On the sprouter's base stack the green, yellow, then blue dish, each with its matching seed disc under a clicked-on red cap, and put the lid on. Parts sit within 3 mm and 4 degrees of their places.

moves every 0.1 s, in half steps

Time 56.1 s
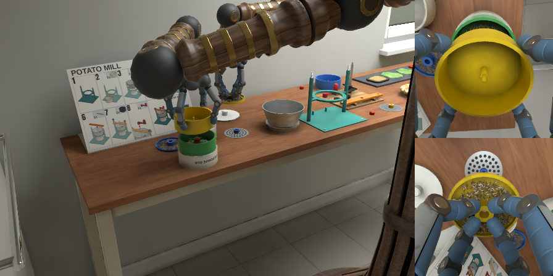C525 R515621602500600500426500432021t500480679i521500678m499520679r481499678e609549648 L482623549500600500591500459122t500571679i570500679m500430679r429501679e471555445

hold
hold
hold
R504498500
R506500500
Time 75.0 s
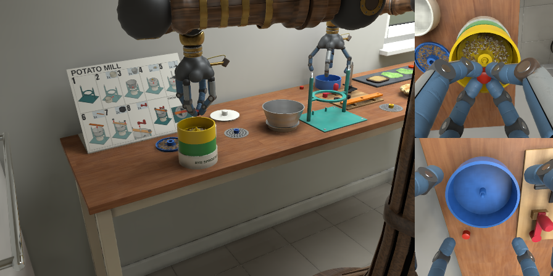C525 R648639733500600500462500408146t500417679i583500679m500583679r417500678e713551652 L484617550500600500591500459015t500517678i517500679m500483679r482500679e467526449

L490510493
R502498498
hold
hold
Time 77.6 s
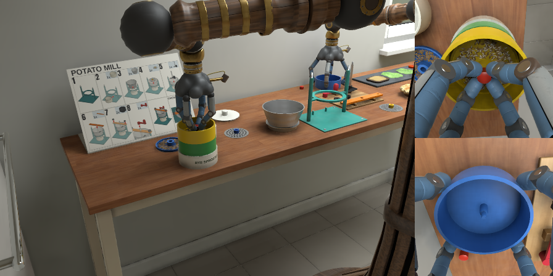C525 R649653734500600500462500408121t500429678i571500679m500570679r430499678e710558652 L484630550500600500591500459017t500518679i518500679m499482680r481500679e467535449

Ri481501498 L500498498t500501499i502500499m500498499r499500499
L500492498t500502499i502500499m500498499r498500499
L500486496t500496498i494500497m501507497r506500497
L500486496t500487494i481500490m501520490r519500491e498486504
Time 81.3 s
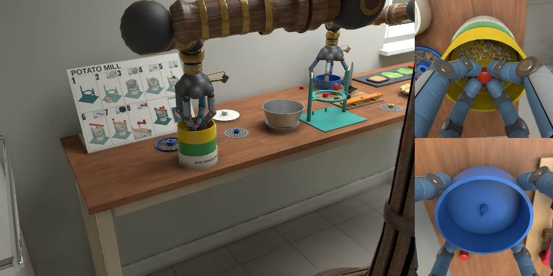C525 R649653734499600500462500408121t500429679i571501679m499570679r430500679e710558651 L484630550500600500591500459019t500520679i518500680m500481679r481500680e467534449

L500496498t500482490i476500484m500526484r524500484
L500496498t500477486i467500477m500534477r532500477
Li469500478
Lm500532478r530500479
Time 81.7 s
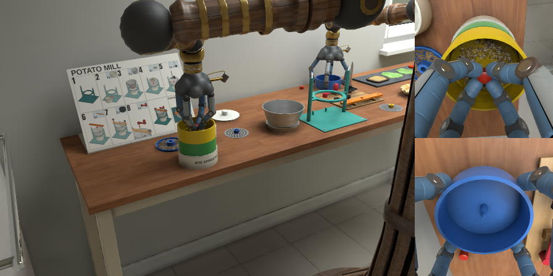C525 R649653734499600500462500408121t500429679i571501679m499570679r430500679e710558652 L484629550500600500591500459014t500517678i516500678m500484678r483500678e467534449

hold
hold
L500492496
L500484496
L500472498
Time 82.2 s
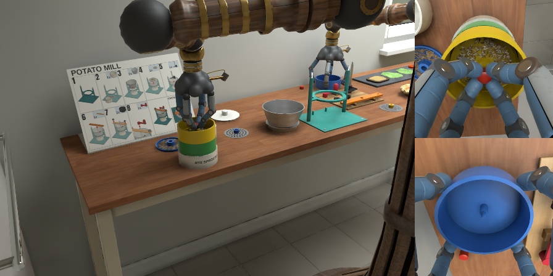C525 R649653734499600500462500408121t500429679i571501679m499570679r430500679e710558652 L484628549500600500591500459014t500517678i516500678m500484678r483500678e467533449

L500466498
L500468496
L500476496e498482502
L500498498
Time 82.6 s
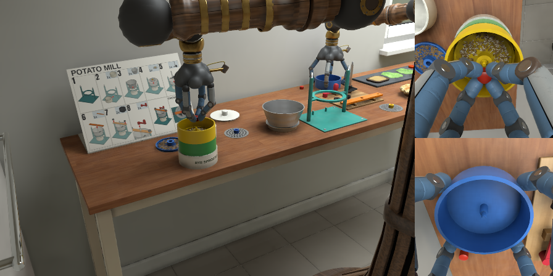C525 R649653734499600500462500408121t500429679i571501679m499570679r430500679e710559652 L484621549499600500591500459014t500517678i516500678m500484678r483500678e467529448

L500518498
L498528498
L500530496
L500524496
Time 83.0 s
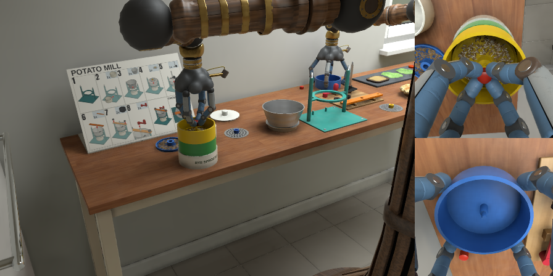C525 R649653734499600500462500408121t500429679i571501679m499570679r430500679e710559652 L484627550500600500591500459014t500517678i516500678m500484678r483500678e467533449

L500518496t500483490i476499485m500525484r523500486
L500512498t500494497i492500496m500509496r508500496
L500506498t500501500i501500500m500499500r499500500
Lt500501500i501500500
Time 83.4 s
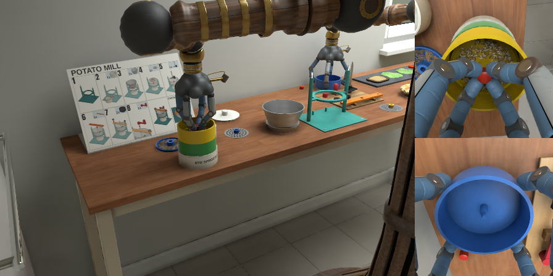C525 R649653734499600500462500408121t500429679i571501679m499570679r430500679e710559652 L484630550500600500591500459016t500519679i518500679m500483679r482500679e467535449

Lt500502499i501500499m500499499r499500499
L500496498t500502499i501500499m500499499r498500499
Li501500499m500499499
L500492496t500501500i501500500m500499500
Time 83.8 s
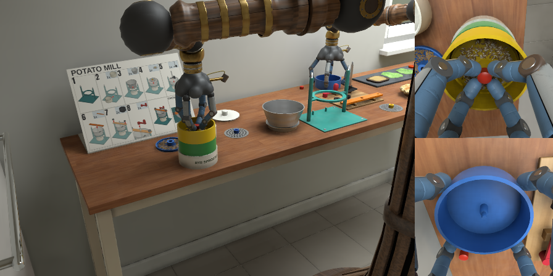C525 R649653734499600500462500408121t500429679i571501679m499570679r430500679e710559652 L484629550500600500591500459021t500521678i519500678m500481678r479500678e467535449

L500488496t500499501i499500501m500501501r501500501
Ri482501498m500479497r520503497 L500488498t500497501i497500501m500503501r503500501
L500488498i496500501m500504501
L500490496t500495500i495500500m500505500r505500500
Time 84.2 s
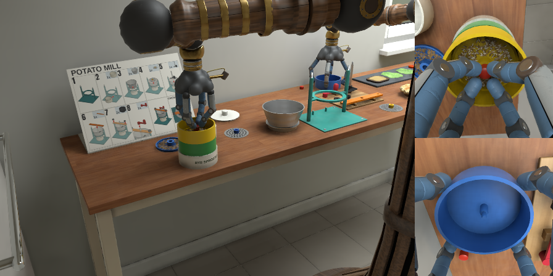C525 R649653734499600500462500408121t500429679i571500679m500570679r430500679e710559652 L484627550500600500591500459017t500519679i518500679m500483679r481500679e467533449

Rm499480497r521502497 Lt500495500i494500500m500506500r505500500
Lt500495500i494500499m500506499r505500500
L500502498t500495500i494500499m500506499r505500500e499496508
L500506498t500495500i494500500m500506500r506500500
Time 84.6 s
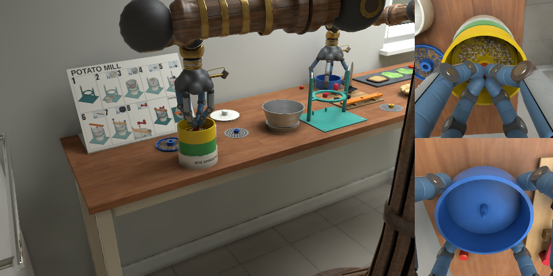C525 R649653734499600500462499408121t500429679i571500679m500570679r430500679e710558652 L484626550500600500591500459006t500513679i512500679m500488679r486500679e467532449

L500512496t500495500i494500500r506500500
L500518496t500494500i494500499m500506499r507500499
L500524496t500494496i490500494m500510494r509500494
L500532496t500493495i489500493m500512493r511500493
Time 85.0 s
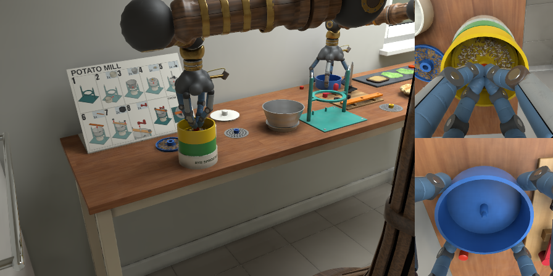C525 R649653734499600500462500408121t500429679i571500679m500570679r430500679e709558652 L484627550499600500591501459002t500511681i511500681m500489681r488500681e467533449

L500538496t500494495
L500540496
L500544496
hold
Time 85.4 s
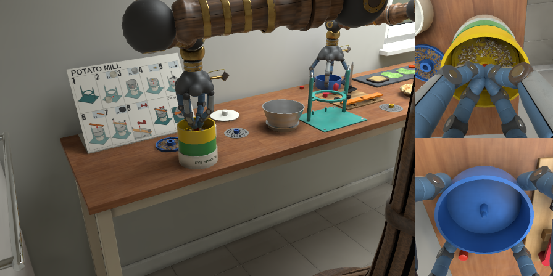C525 R649653734499600500462500408121t500429679i571500679m500570679r430500679e709558652 L484628550499600500591501459002t500512679i511501680m499490680r488501680e467534449

hold
L500530496
Rt499511499i482502498r520502497 L500516496m501510495r510499495
L502506496t500498498i495499496m501505496r505499496e500500506
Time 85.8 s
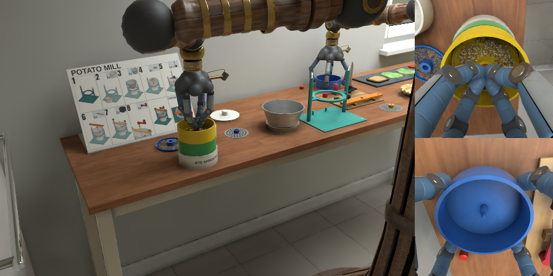C525 R649653734499600500462500408121t500429679i571500679m500570679r430500679e709558652 L484628550499600500591500459003t500512679i511501680m499490680r488501680e467534449

L502498496t500505499i504499498m501495498r496499498e498490500
L502496496t500511500i511499499m500486500r491499499e500498504
R502496496 L502494496i511499500m500488500r490499500e500502504
Le500500506
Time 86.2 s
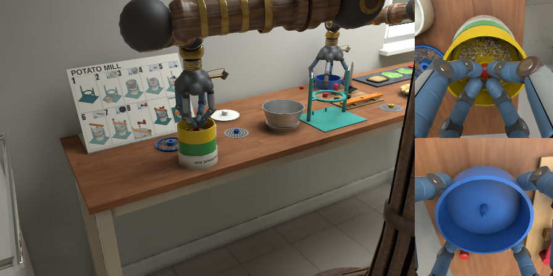C525 R649653734499600500462500408121t500429679i571501679m500570679r430500679e709558652 L484627550500600500591500459022t500521679i519500678m500480679r481500678e467533449

L502500496
L500502498
L500506498
L500510498
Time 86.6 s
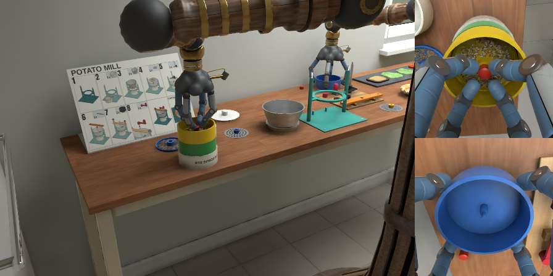C525 R649653734499600500462500408121t500429679i571501679m500570679r430500679e709558652 L484628550500600500591500459027t500523679i523500679m500477679r477500679e467533449

L500514496t500496500i497500500m500503500r502500500
L500510496t500494500i494500500m500505500r505500500
L498506496t500494500m500506500
Lt500494500i494500500m500506500r505500500
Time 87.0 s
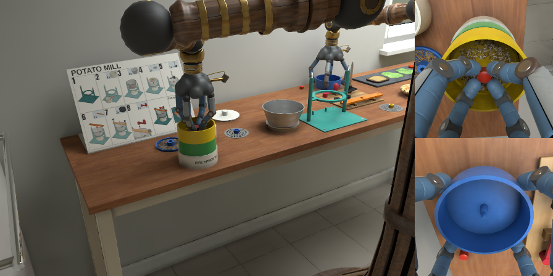C525 R649653734500600500462500408121t500429679i571501679m500570679r430500679e709558652 L484630550500600500591500459018t500519680i519500679m500481679r480500679e467535449

Rt499511499i483503499 Lt500500499i494500499m500501499r501500500
L500500498t500494496i491500495m500509495r508500496
L500500498t500488493i484500490m500517490r516500491
L500498496t500483491i478500486m500523486r523500486
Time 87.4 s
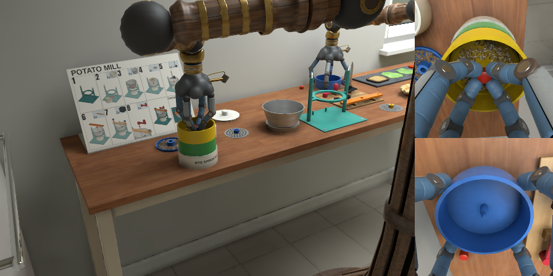C525 R649653734500600500462500408121t500429679i571501679m500570679r430500679e709558652 L484630550500600500591500459015t500517679i516500679m500482679r482500679e467535449

L500494496
hold
Lr521501487
hold
